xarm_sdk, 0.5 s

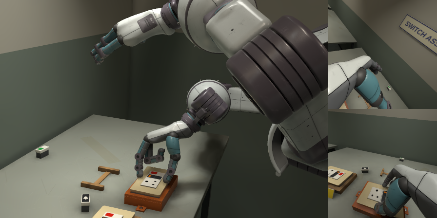R 505 281 912, -9 40 -91, 97 25 2, 36, tips 23 20 154, 22 99 155, 9 55 79. L 614 317 1264, 72 -43 -55, -34 -90 26, 119, tips 21 14 152, 30 -130 154, 6 -130 154. Base. Camera -47 1185 1420, 49 -82 -28, -85 -53 7
right.set_servo_cartesian([505.4, 280.8, 912.1, 179.0, -24.1, 104.9])
right.set_gripper_position(260)
right.move_thumb(22.8, 20.2, 153.6)
right.move_index(21.8, 99.3, 154.8)
right.move_middle(8.6, 54.9, 78.9)
left.set_servo_cartesian([613.9, 317.4, 1264.3, 154.3, -52.7, 0.2])
left.set_gripper_position(850)
left.move_thumb(21.4, 13.5, 151.9)
left.move_index(29.9, -129.6, 153.6)
left.move_middle(5.8, -130.1, 154.5)
base.move(0.0, 0.0, 0.0)

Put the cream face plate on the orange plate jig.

right.set_servo_cartesian([505.2, 279.8, 909.2, 178.9, -24.1, 104.9])
right.set_gripper_position(264)
right.move_thumb(21.7, 13.7, 153.5)
right.move_index(21.8, 102.3, 154.8)
right.move_middle(8.6, 54.7, 88.2)
left.set_servo_cartesian([613.9, 317.3, 1264.0, 154.3, -52.7, 0.2])
base.move(0.0, -0.1, 0.0)
